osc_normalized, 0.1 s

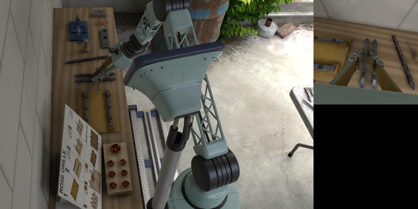R 812 401 777, 0 68 -74, 100 0 0, 28. Base. Camera -533 453 2185, 61 -19 -77, -17 -98 11

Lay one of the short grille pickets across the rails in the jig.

[0.002, -0.001, -0.003, 0.000, 0.000, 0.000, 0.68, 0.000, 0.000, 0.000]
